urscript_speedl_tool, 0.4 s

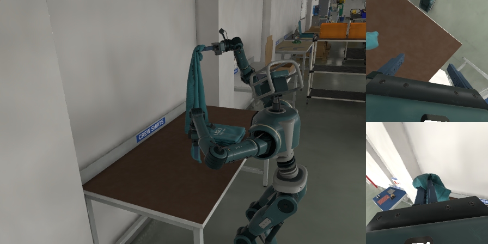R 93 268 1792, -98 9 -16, -15 8 99, 4. L 41 746 1469, -1 100 0, -11 0 -99, 110. Base. Camera 1829, -2 37 93, 100 5 0

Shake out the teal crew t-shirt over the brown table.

speedl(in_tool([0.000, 0.000, 0.000, 0.00, 0.00, 0.00]), a=5) # right
rq_move(241) # right
speedl(in_tool([0.000, 0.000, 0.000, 0.00, 0.00, 0.00]), a=5) # left
rq_move(0) # left
set_base([0.000, 0.000, 0.000])
